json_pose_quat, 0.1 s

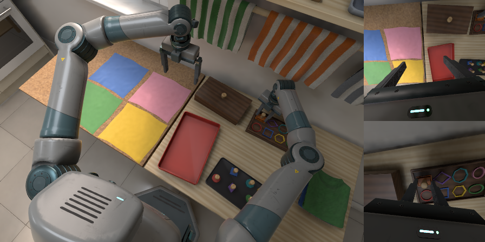R 784 -294 804, 0 -1 -100, -37 -93 1, 44. L 633 118 1095, 0 0 -100, 0 -100 0, 128. Base. Camera 151 -128 1779, 39 19 -90, 44 -90 -1
{"right": {"position": [0.784, -0.294, 0.804], "rotation": [0.003, 0.982, -0.191, -0.002], "gripper": 0.044}, "left": {"position": [0.633, 0.118, 1.095], "rotation": [0.001, -1.000, -0.001, 0.001], "gripper": 0.128}, "base": [0.000, 0.000, 0.000]}

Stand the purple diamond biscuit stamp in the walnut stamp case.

{"right": {"position": [0.783, -0.295, 0.822]}}
